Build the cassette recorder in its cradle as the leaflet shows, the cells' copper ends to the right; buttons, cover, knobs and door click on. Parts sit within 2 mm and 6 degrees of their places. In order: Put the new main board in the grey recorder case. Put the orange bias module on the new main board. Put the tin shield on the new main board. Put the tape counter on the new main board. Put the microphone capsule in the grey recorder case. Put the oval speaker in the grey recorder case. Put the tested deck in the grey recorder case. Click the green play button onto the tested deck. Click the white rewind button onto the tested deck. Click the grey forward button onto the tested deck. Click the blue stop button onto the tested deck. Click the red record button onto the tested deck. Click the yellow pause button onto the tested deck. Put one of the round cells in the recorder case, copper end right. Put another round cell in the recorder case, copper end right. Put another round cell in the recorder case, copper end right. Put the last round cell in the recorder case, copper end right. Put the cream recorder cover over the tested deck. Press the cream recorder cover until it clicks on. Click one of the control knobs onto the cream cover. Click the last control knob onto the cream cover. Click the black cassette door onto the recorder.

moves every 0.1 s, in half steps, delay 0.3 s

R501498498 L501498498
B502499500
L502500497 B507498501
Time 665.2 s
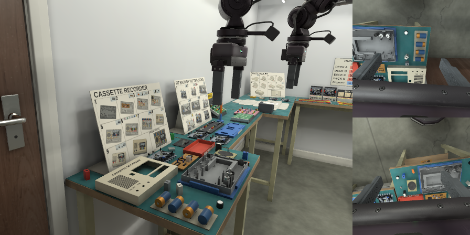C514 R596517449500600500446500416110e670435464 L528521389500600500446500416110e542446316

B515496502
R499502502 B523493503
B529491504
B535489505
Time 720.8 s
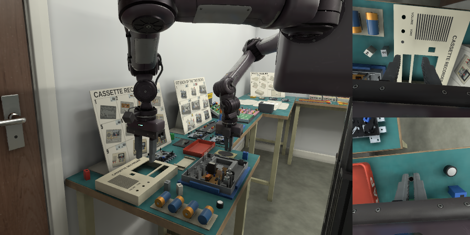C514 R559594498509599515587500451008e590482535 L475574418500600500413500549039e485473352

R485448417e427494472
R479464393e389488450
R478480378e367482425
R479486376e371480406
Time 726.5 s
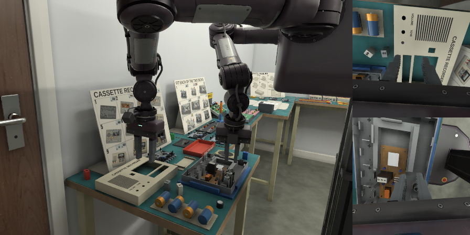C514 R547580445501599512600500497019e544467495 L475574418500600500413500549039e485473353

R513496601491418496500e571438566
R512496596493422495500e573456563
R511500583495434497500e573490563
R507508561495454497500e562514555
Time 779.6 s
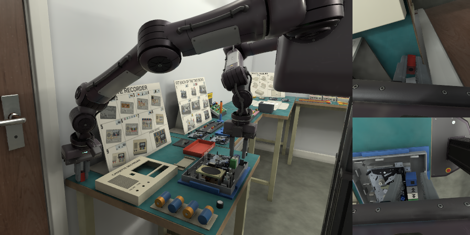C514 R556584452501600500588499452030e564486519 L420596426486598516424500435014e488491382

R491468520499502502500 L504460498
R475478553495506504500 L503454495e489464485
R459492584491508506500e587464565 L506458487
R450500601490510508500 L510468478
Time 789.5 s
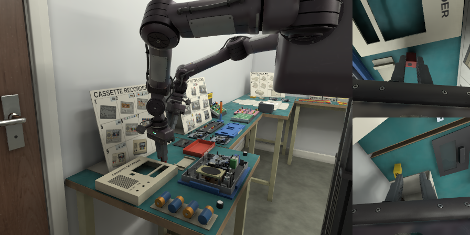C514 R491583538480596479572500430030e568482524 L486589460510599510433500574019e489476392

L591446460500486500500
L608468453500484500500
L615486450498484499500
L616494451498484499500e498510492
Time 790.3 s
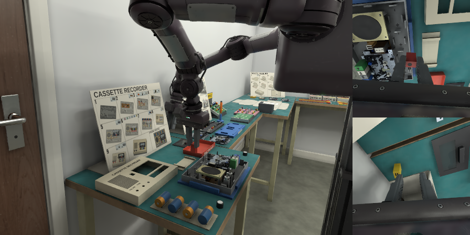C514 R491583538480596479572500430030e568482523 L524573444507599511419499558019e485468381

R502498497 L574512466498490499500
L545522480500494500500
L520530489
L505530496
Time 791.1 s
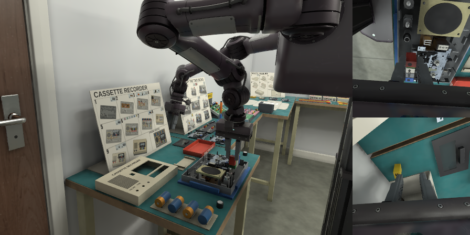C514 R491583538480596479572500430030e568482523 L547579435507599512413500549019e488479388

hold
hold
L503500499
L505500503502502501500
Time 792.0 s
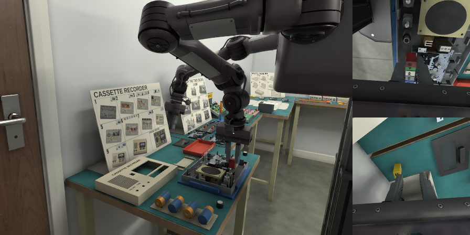C514 R491583538480596479572500430030e568482523 L548581436506599513413499549019e488480389

L499506497
hold
L501500498
hold
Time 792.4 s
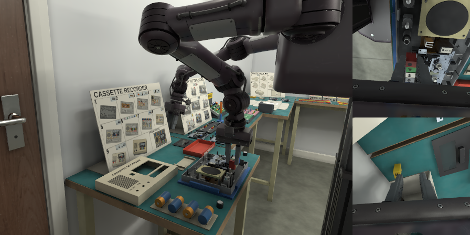C514 R491583538480596479572500430030e568482523 L547583436506599513413499549019e488481389

hold
R502498497500500500540 L501502498
R502498497500500500540 L501506498
R502500497500500500540 L501508498
R502502497500500500540 L501510498
R501504496500500500540 L501504498
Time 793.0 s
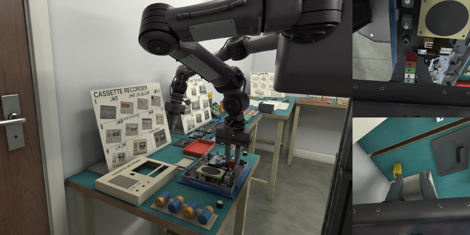C514 R491583538480596479572500430030e568482523 L547583436506599513413499549019e488481389

R501506496500502500540 L501500498
R499508494500502500535
R499510494
R500514493502502501500
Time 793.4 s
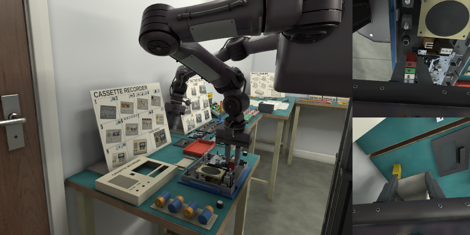C514 R491585538480596479571500430071e567483523 L547583436506599513413499549019e488481389

R498518492
R497520491500502500500
R497522491500502500500
R498524492500502500500 L501500498500500500500
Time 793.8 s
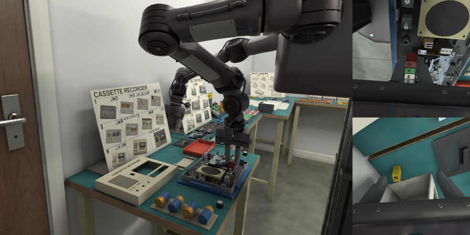C514 R490588537479596479571500429092e566485521 L547583436506599513413499549019e488481389

R496524492
R498520492
R498514492
R502508494
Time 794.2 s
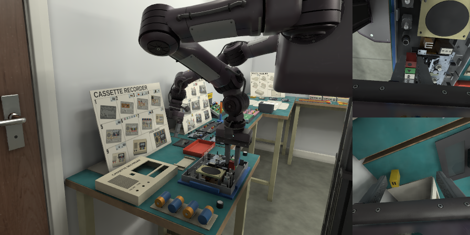C514 R489593536479596479570500428092e563490517 L547583436506599513413499549019e488481389

hold
hold
hold
hold
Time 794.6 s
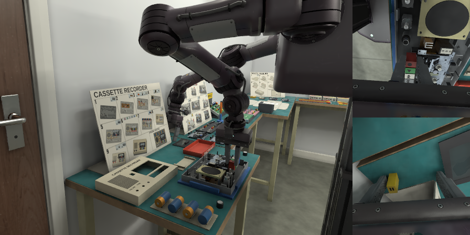C514 R488597535479596479570500428092e562492515 L547583436506599513413499549019e488481389

hold
R504496498
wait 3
R505496496500500500460 L501500498500500500515
R505496496500500500460 L501500498500500500511
R502498497500500500460
R502498497
hold
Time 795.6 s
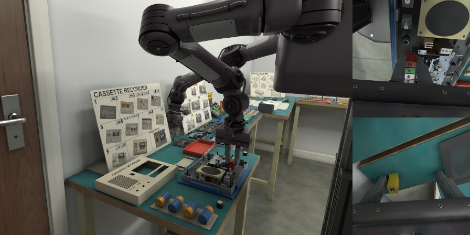C514 R488596535479596479570500428092e562492515 L547583436506599513413499549019e488481389

R505496496502500501460
R505496496502500501460 L502498497
R505496496500500500460
R503498495500500500460
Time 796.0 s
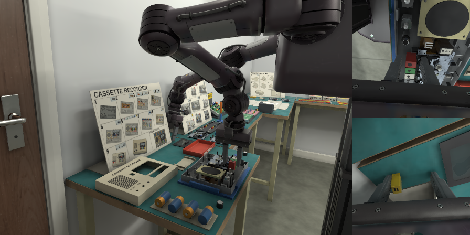C514 R488597535479596479570500428057e562492515 L547583436506599513413499549034e488481389

R503498495500500500466
hold
hold
R502488497 L499490497
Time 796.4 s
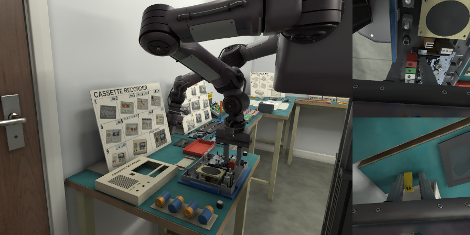C514 R488597535479596480570500428015e562492515 L547583435506599513413499549030e488481389

R502472497 L499472497e495476497
R505460496 L485464483499516502500e488458482
R507456497 L459468454498544503500
R511458495 L436480431495566504500
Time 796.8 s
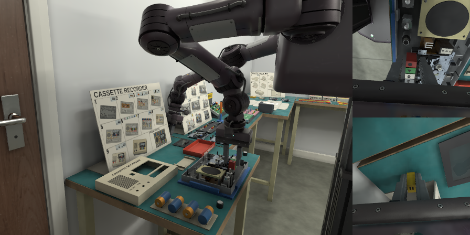C514 R488595535479596479570500428014e563490517 L547582435506599513413499549030e488479389

R520466492 L421490417495578504500
R536480486 L414498414495582507500e491466394
R552492478 L414500414497584508500e499498378
R567498463 L414502414497586508500e510516369
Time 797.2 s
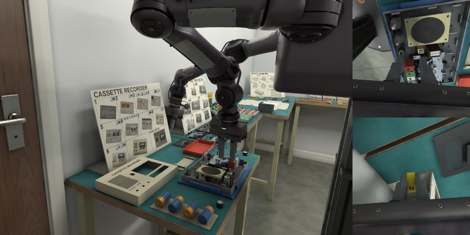C514 R490586535479596480570500428014e568484523 L534576422508599507442499582030e484468373

R578498450 L413502411497586508500e521502381
R557494432 L416500418499582509500e529496394
R516494409498498499500 L420500426502576508500e537510397
R474500404498496499500 L436506439500562507500e536524416
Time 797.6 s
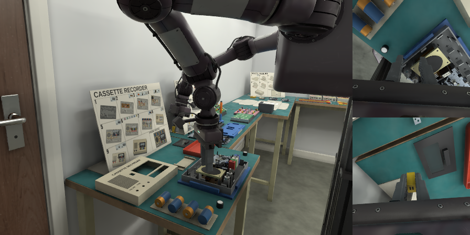C514 R503585528479596480570501428014e584481533 L515576404505600501502499600030e486467346

R445512418500496500500e434514469 L456512458499540504500e527524446
R442522443 L476510479501522503500e514516473
R462532467500498500500 L493504493
R484536484
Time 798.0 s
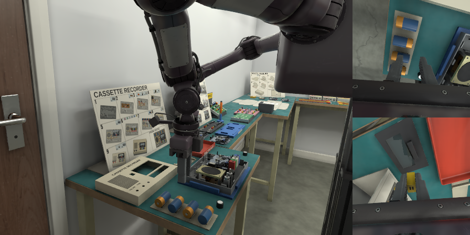C514 R500586509480596479571500430014e580482531 L501578390501600500546500589030e494471327

R496530495
R502524497
R501516498
R503512499 L500500500
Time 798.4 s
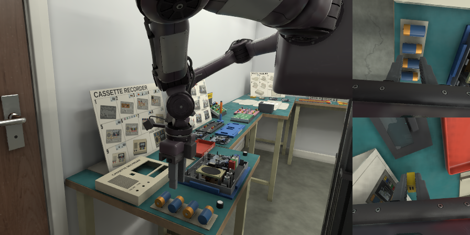C514 R494592504480596479572499430014e572487526 L500578390500600500549500587030e495472325

R502508501
R502504501
R503500499
hold
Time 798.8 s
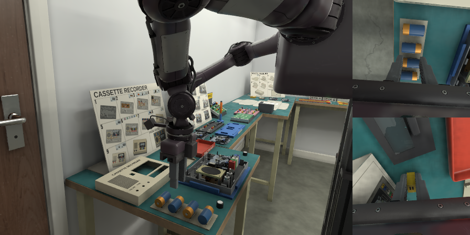C514 R494596504480596479572500430014e572489525 L500578390500600500549500587030e495472325

hold
hold
hold
hold
R501500503 L503500502
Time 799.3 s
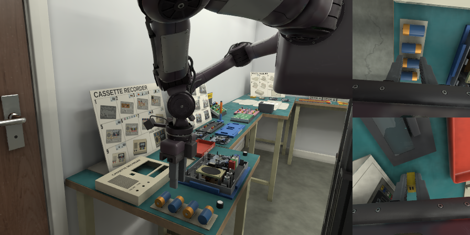C514 R494597504480596479572500430014e572489525 L500578390500600500549500587030e495472325

hold
L502498501
L502498501
hold
R503500499500500500515
R503500499500500500513
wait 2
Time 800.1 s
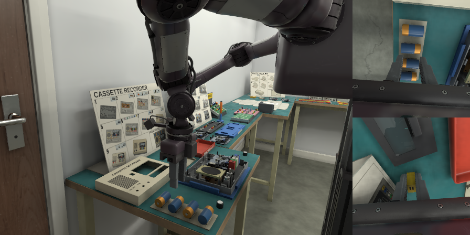C514 R494597505480596479572500430014e571489525 L500578390500600500549500587030e495472326

hold
hold
R503494499
R502478501
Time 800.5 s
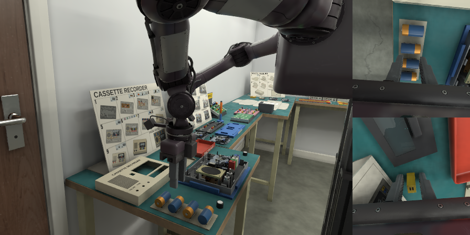C514 R494597505480596479572500430027e571489524 L500578390500600500549500587030e495472326

R502460501503494499500
R506456499512466494500e470460487
R511464498519434486500e437452464
R508468498526416487500
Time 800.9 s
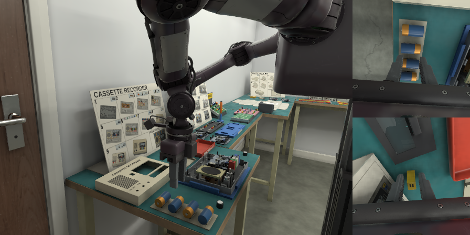C514 R494592505480596479573500432027e572487526 L500578390500600500549500587030e495472326

R509470501531410490500
R508470503535410495500
R507470500534410499500
R504470498534410507500e487462486
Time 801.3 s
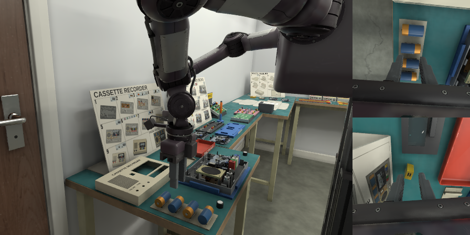C514 R495585505498600492599501483027e561476518 L500579390500600500549500587030e495471326

R503474495531412512500e509478508
R502482494525424513500e526502525
R500490493518440512500e527520528
R501498496509468508500e519518518
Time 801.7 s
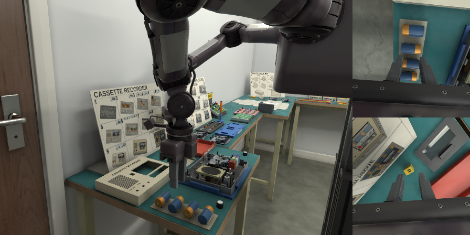C514 R496579504491598515587500550027e559467516 L500578390500600500549500587030e495471326

R501498498502490504500
hold
hold
R497524505500500500507
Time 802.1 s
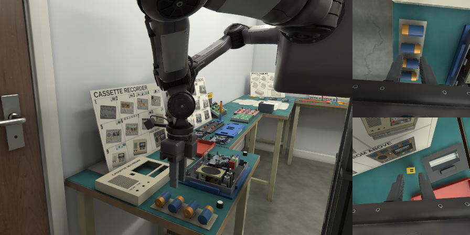C514 R495578503480596519569500572027e563470521 L500578390500600500549500587030e495471326

R492546509500498500500
R492550509
R492542509
R497532505
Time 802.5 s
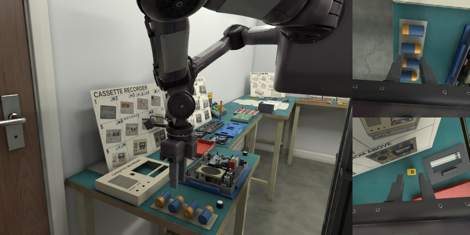C514 R494583504480596519569500573027e562473519 L500578390500600500549500587030e495471326

R499522504
Re499516497
hold
R503498502
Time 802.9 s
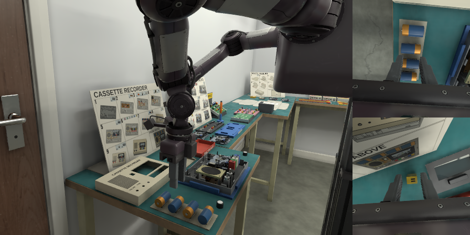C514 R492591505480596519569500573034e560478517 L500578390500600500549500587030e495471326

hold
R502498501500500500466
hold
hold
hold
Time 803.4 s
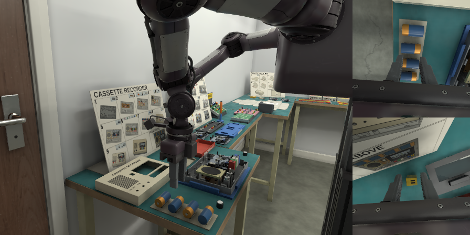C514 R493591506480596519569500573034e560479518 L500578390500600500549500587030e495471326

hold
hold
R503496499
R503480499
R507458497500502500500
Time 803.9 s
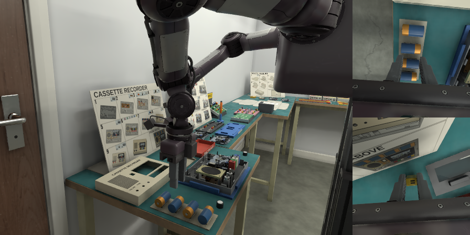C514 R492591506480596519569500573019e560479518 L500578390500600500549500587030e495471326

R524434487500516500500
R545420470500532500500
R571432450500546500500
R594456434501556498500e497492501
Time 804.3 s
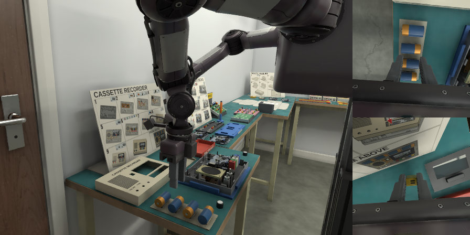C514 R494583504481596520572500569019e562474520 L500578390500600500549500587030e495471326

R604476426501558498500e485494487
R605488422498558499500e468478473
R608496421498560499500e457460456 Le500504500
R609496420499560497500e453456448
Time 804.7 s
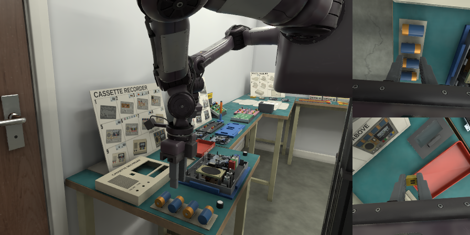C514 R515572489490596526595501532019e563471521 L500578390500600500549500587030e495471326

R612496419499558497500e453466441
R611494421501558498500e455474438
R609496422501558498500e461488444
R602500427499554497500e468498448
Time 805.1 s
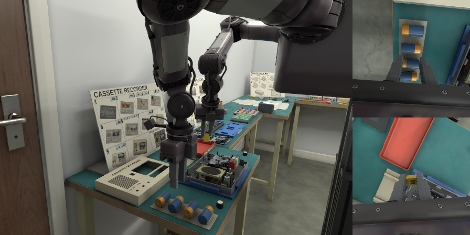C514 R538571471502596527599501489019e554462511 L500578390500600500549500587030e495472326

R579512442498542499500e473508457
R552526463498528499500
R527534482498514499500
R511536495
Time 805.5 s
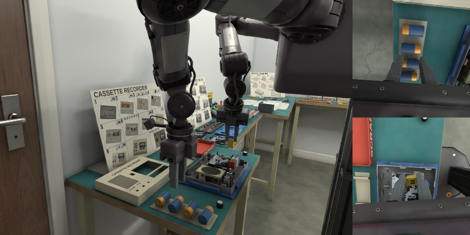C514 R556572458512596525589501455019e547461499 L500578390500600500549500587030e495472326

R504530498
R503522499500500500500
hold
hold
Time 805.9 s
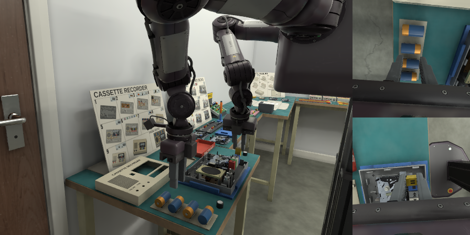C514 R558579456513596524588500452019e545467497 L500578390500600500549500587030e495472326

hold
R504502498
R505504496
R504504498498500499500
R503504499
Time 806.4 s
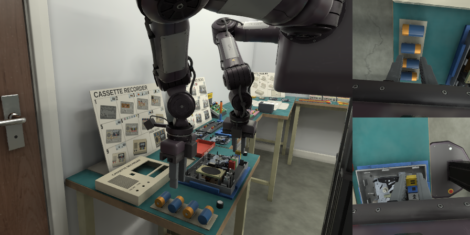C514 R558580456513596524587500452019e545469497 L500578390500600500549500587030e495472326

R502504501
R502506501
R502508501
R502506501
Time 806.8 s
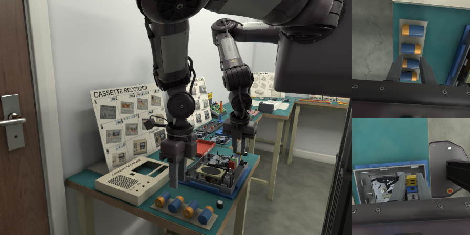C514 R559581456514596523587499452019e545470497 L500578390500600500549500587030e495472326

hold
hold
R503504499 L502504501500500500531
R503508499 L502510501
